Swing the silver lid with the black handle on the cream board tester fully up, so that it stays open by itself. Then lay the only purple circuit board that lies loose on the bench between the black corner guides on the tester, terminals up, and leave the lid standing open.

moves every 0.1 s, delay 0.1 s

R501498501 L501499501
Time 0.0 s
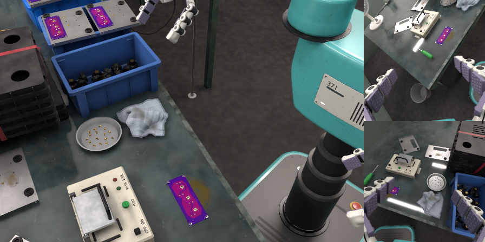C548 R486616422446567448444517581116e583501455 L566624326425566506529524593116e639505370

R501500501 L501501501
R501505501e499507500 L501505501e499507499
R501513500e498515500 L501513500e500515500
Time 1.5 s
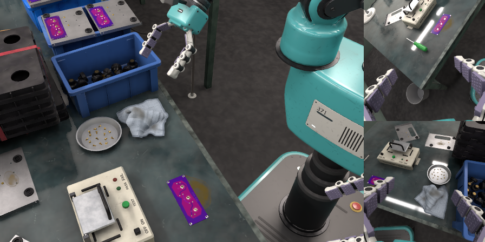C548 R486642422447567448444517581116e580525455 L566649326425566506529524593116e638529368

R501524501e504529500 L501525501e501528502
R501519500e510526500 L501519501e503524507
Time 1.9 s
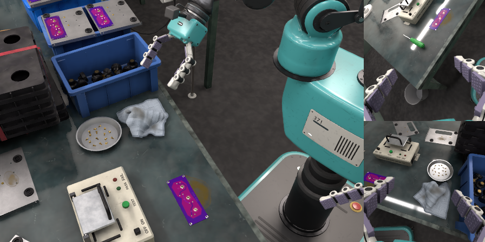C548 R486650422447567448444517581116e582534455 L566657326425566506529524593116e638538369

hold
hold
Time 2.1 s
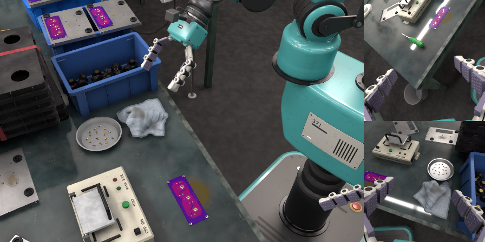C548 R486651422447567448444517581116e584536455 L566658326425566506529524593116e639539371

hold
hold
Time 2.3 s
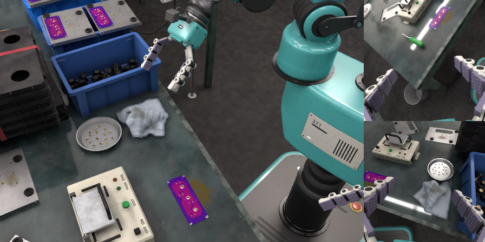C548 R486651422447567448444517581116e584536455 L566658326425566506529524593116e639539370

hold
R499499498500498501500
R497499494500496502493
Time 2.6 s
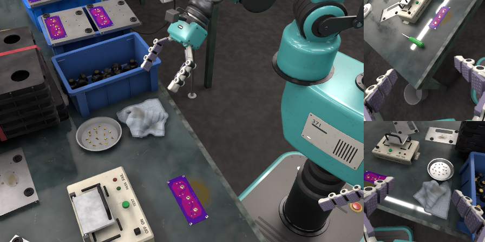C548 R486651422447567448444517581116e584536455 L566658326425566506529524593116e639539370

R494499487501491504500
R492499480502487506486
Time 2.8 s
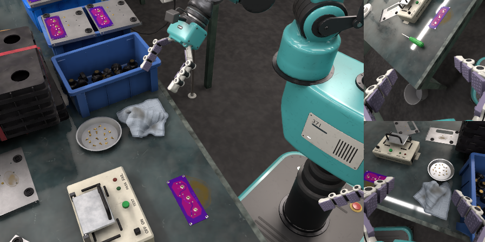C548 R486651421447567448442517580116e582536455 L566658326425566506529524593116e639539370

R490499474502483508500
R487498469502480510493
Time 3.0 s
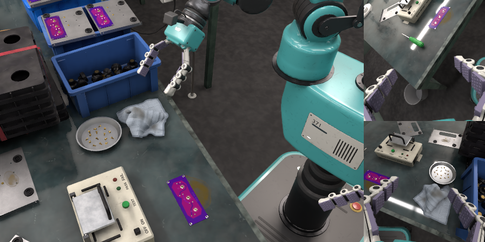C548 R485651418448566445437514577101e580536455 L566658326425566506529524593116e639539370

R486498466502478511500
R485498465502477511493
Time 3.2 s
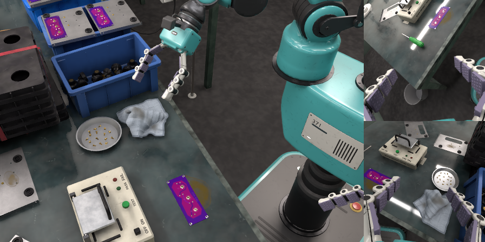C548 R483651414451564441429510570094e575537455 L566658326425566506529524593116e639539370

R486499464503476511500
R485499464503476511493
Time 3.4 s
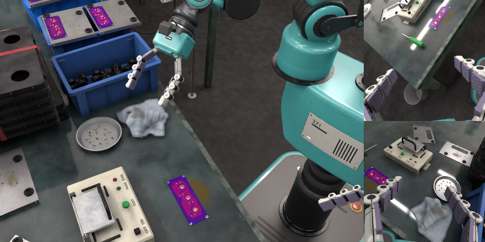C548 R480651408455562436421505561087e569538454 L566658326425566506529524593116e639539370

R485499464503477511500
R485499465502477511493
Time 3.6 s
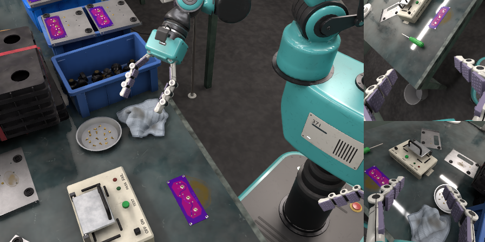C548 R478651402460561432413499550080e564539453 L566658326425566506529524593116e639539370

R486499465502477511500
R486498465502477511493
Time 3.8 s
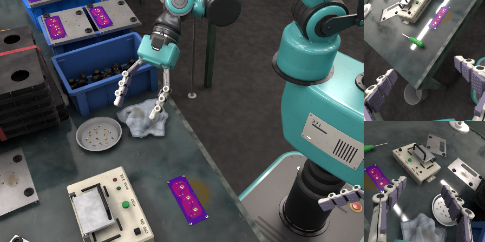C548 R475652397465560428408493539073e560540451 L566658326425566506529524593116e639539370

R486498465502477511500
R486498465503477511494
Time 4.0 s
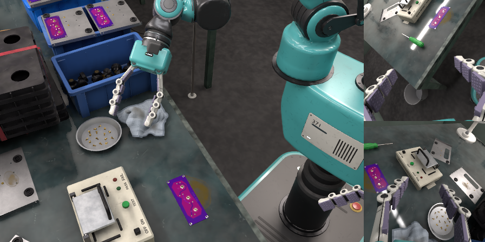C548 R473652391471559425405487527066e555542450 L566658326425566506529524593116e639539370

R486499465503477511500
R486499465503476511493
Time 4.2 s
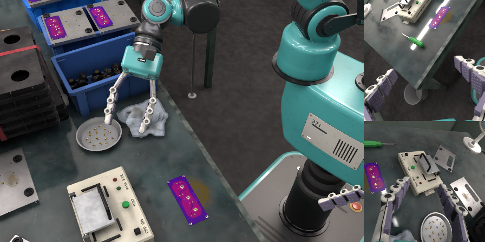C548 R470652386477558422403481514059e551544448 L566658326425566506529524593116e639539370

R486500464502477511500
R486500464502477511492
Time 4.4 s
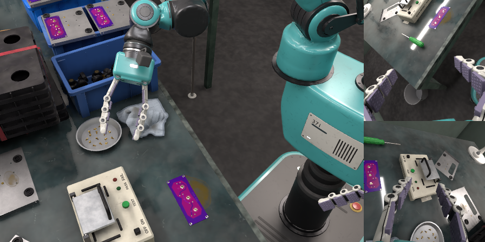C548 R468652380483559421403475502052e547546446 L566658326425566506529524593116e639539370

R486504462502477511500
R486508459502477511494
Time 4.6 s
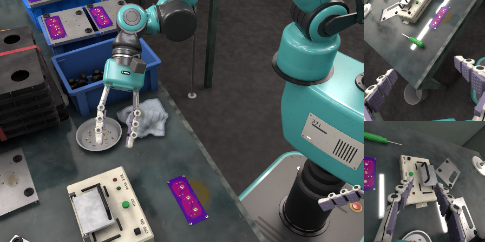C548 R466652374490559420405469489044e544548444 L566658326425566506529524593116e639539370

R488517455502479510500
R490525453502482509500
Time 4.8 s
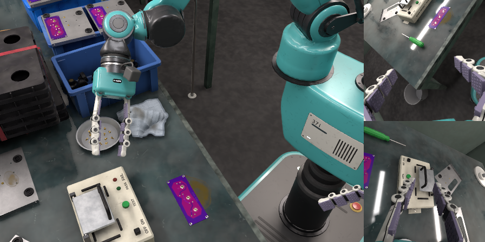C548 R463653368497560420410464477038e539551441 L566658326425566506529524593116e639539370

R494530458502487506500 L501499500
R498531466501492504500
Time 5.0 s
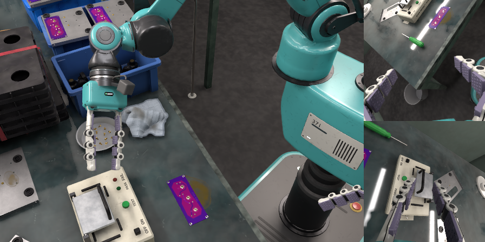C548 R462656363501560420413461469038e534556437 L566658326425566506529524593116e639539370

R501526476
R502519485500499501497
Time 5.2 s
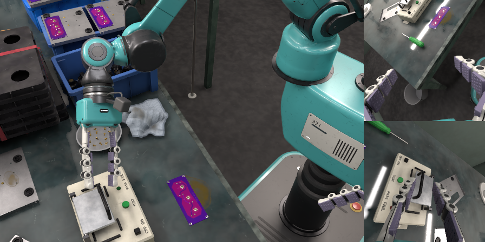C548 R460662354506562421418458461038e530560433 L566659326425566506529524593116e639539370

R502510492
hold
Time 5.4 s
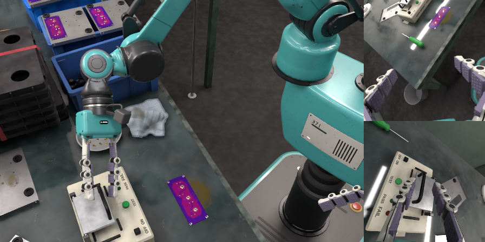C548 R460666351506562421419458460038e528563431 L566659326425566506529524593116e639539370

R501500499
hold
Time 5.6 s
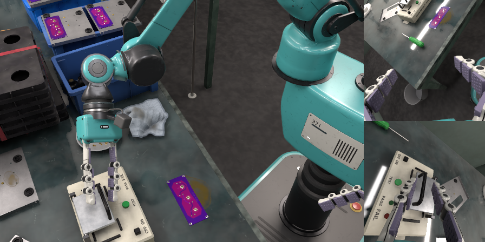C548 R460667350506562422419458460035e528564430 L566659326425566506529524593116e639539370

hold
hold
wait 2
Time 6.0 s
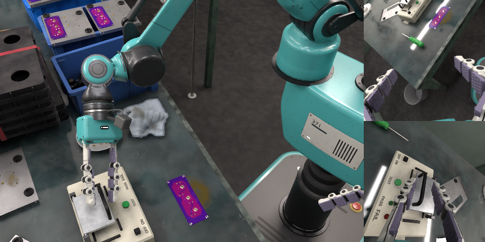C548 R460667350506562422419458460035e528564430 L566659326425566506529524593116e639539370

hold
R501497501
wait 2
R501497501
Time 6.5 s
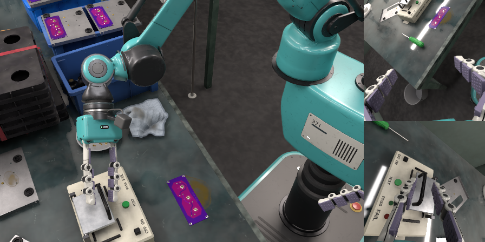C548 R460667350506562422419458460035e528564430 L566659326425566506529524593116e639539370

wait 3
R502499500500500500485
R503501500500500500465
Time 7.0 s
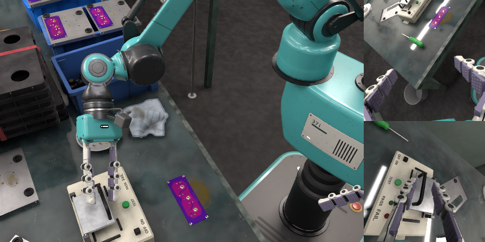C548 R460667350506562422419458460035e528564430 L566659326425566506529524593116e639539370

hold
hold
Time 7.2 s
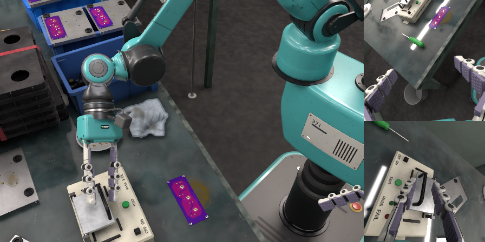C548 R461667350506562422419458460031e528564430 L566659326425566506529524593116e639539370

hold
hold
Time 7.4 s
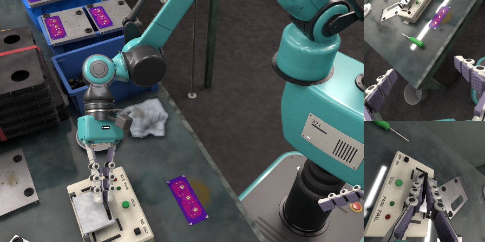C548 R461668350506562422418458460007e528564430 L566659326425566506529524593116e639539370

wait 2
R500496500
R498493499501500499500
R495489498501500498500
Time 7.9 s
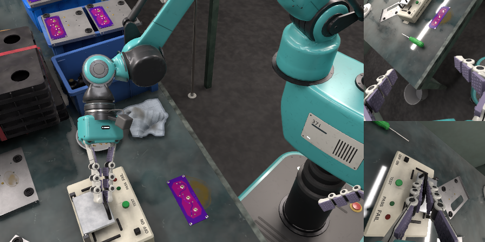C548 R461668350506562422418458460007e528564430 L566659326425566506529524593116e639539370

R492486496501500497500
R487484494501500496500
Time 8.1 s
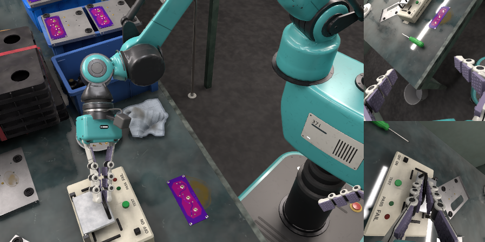C548 R460667350507562422418459460007e528563430 L566659326425566506529524593116e639539370

R484483492502500496500
R480484490502500496500
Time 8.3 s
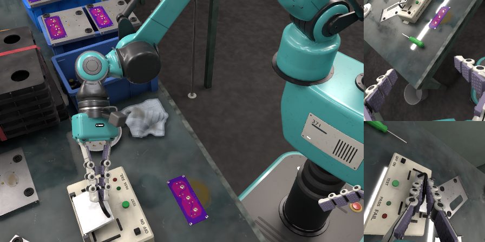C548 R459664349508563423417462460007e528563430 L566659326425566506529524593116e639539370

R477486489502500495500
R475490488502500495500
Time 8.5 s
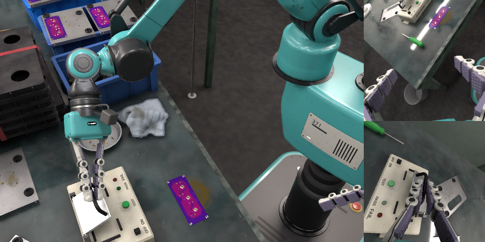C548 R456662348510564424416465459007e528564430 L566659326425566506529524593116e639539370

R474493488502500495500
R475497488502500495500
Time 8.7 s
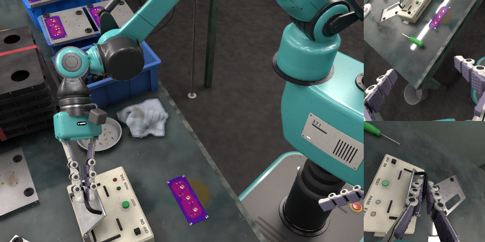C548 R452660346512565425415468459007e526566429 L566659326425566506529524593116e639539370

R475501488502500495500
R477504489502500495500
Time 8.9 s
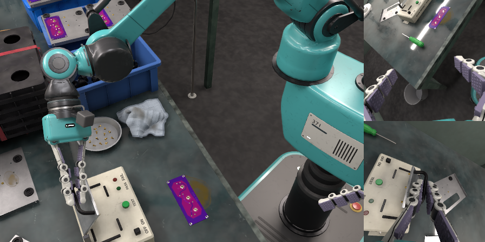C548 R448660344514565426414471459007e524569428 L566659326425566506529524593116e639539370

R480506491502500496500
R484506492502500497500
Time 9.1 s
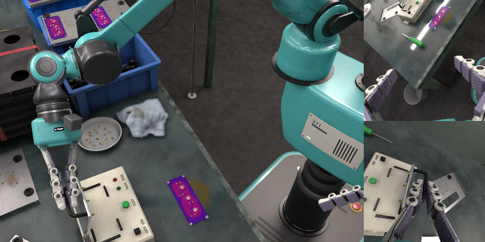C548 R444660342516566426413475458007e521573427 L566659326425566506529524593116e639539370

R488506494501500498500
R492504496
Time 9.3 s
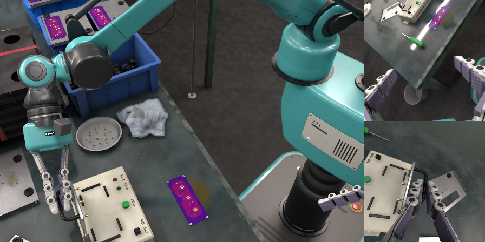C548 R441662341518566427412477458007e518577426 L566659326425566506529524593116e639539370

R494503497500500499510
R497501499500500500506
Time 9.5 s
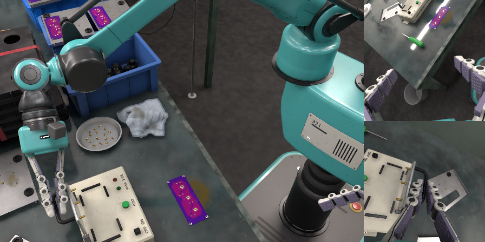C548 R440663340518567428412479458007e517580425 L566659326425566506529524593116e639539370

R498500499
hold
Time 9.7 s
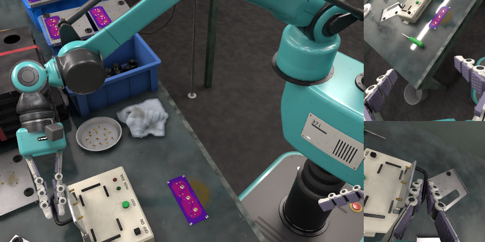C548 R439663340519567428412479458015e516581425 L566659326425566506529524593116e639539370

hold
hold
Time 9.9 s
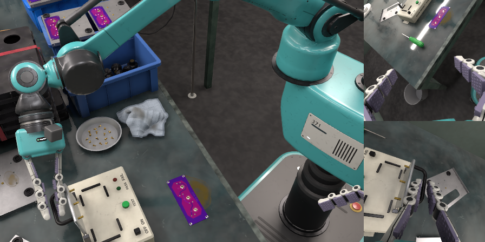C548 R439663340519567428412479458013e516581425 L566659326425566506529524593116e639539370

hold
hold
R501491502
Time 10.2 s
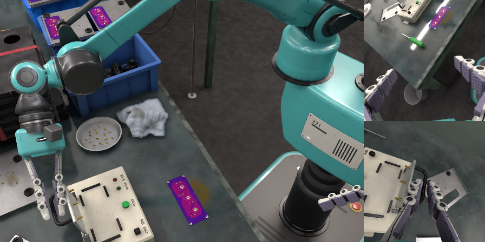C548 R439663340518567428412479458013e516581425 L566659326425566506529524593116e639539370

R501484504
R500471507
